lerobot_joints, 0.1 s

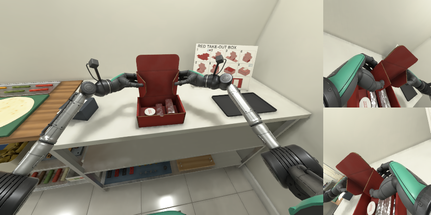R joints 43 36 -18 83 98 -51 28, 631 -160 178, 1 97 -25, 100 -1 0, 49, tips 15 15 124, 21 78 125, 4 79 125, -13 79 122, -28 82 109. L joints 49 26 -32 86 83 -40 43, 632 12 178, -2 -97 -23, -100 2 1, 40, tips 16 -18 124, 21 -73 125, 4 -74 125, -12 -74 122, -27 -75 109. Torso joints 245. Base. Head -8 35. Camera 141 -13 445, 74 -12 -66, -15 -99 2
{"right_j1.pos": 43.1, "right_j2.pos": 36.3, "right_j3.pos": -17.5, "right_j4.pos": 82.7, "right_j5.pos": 98.1, "right_j6.pos": -51.3, "right_j7.pos": 28.1, "right_grip.pos": 51, "right_thumb_x.pos": 15.2, "right_thumb_y.pos": 14.7, "right_thumb_z.pos": 124.4, "right_index_x.pos": 21.4, "right_index_y.pos": 78.2, "right_index_z.pos": 124.9, "right_middle_x.pos": 4.3, "right_middle_y.pos": 78.7, "right_middle_z.pos": 125.2, "right_ring_x.pos": -12.9, "right_ring_y.pos": 79.0, "right_ring_z.pos": 121.7, "right_little_x.pos": -27.7, "right_little_y.pos": 81.9, "right_little_z.pos": 109.2, "left_j1.pos": 48.7, "left_j2.pos": 26.0, "left_j3.pos": -31.6, "left_j4.pos": 85.6, "left_j5.pos": 83.4, "left_j6.pos": -40.2, "left_j7.pos": 42.8, "left_grip.pos": 42, "left_thumb_x.pos": 15.7, "left_thumb_y.pos": -18.5, "left_thumb_z.pos": 124.1, "left_index_x.pos": 20.9, "left_index_y.pos": -73.3, "left_index_z.pos": 125.1, "left_middle_x.pos": 4.3, "left_middle_y.pos": -74.4, "left_middle_z.pos": 125.4, "left_ring_x.pos": -12.4, "left_ring_y.pos": -74.4, "left_ring_z.pos": 121.7, "left_little_x.pos": -27.3, "left_little_y.pos": -74.7, "left_little_z.pos": 108.9, "t1.pos": 245.5, "forward.pos": 0.0, "left.pos": 0.0, "turn_left.pos": 0.0, "pan.pos": -8.4, "tilt.pos": 34.7}

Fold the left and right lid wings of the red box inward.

{"right_j1.pos": 44.2, "right_j2.pos": 36.0, "right_j3.pos": -18.5, "right_j4.pos": 81.9, "right_j5.pos": 97.7, "right_j6.pos": -51.3, "right_j7.pos": 29.2, "right_grip.pos": 50, "right_thumb_x.pos": 14.8, "right_thumb_y.pos": 11.4, "right_thumb_z.pos": 124.3, "right_index_x.pos": 21.4, "right_index_y.pos": 73.7, "right_index_z.pos": 124.9, "right_middle_x.pos": 4.3, "right_middle_y.pos": 73.6, "right_middle_z.pos": 125.2, "right_ring_x.pos": -12.9, "right_ring_y.pos": 73.9, "right_ring_z.pos": 121.7, "right_little_x.pos": -27.6, "right_little_y.pos": 76.5, "right_little_z.pos": 109.0, "left_j1.pos": 49.8, "left_j2.pos": 25.3, "left_j3.pos": -32.2, "left_j4.pos": 84.4, "left_j5.pos": 82.4, "left_j6.pos": -40.5, "left_j7.pos": 44.3, "left_grip.pos": 46, "left_thumb_x.pos": 15.6, "left_thumb_y.pos": -18.8, "left_thumb_z.pos": 124.2, "left_index_x.pos": 20.9, "left_index_y.pos": -75.5, "left_index_z.pos": 125.1, "left_middle_x.pos": 4.3, "left_middle_y.pos": -77.0, "left_middle_z.pos": 125.4, "left_ring_x.pos": -12.4, "left_ring_y.pos": -72.5, "left_ring_z.pos": 121.7, "left_little_x.pos": -27.3, "left_little_y.pos": -74.8, "left_little_z.pos": 108.9, "t1.pos": 245.6, "forward.pos": 0.1, "left.pos": -0.2, "turn_left.pos": 0.0, "pan.pos": -8.4, "tilt.pos": 34.7}
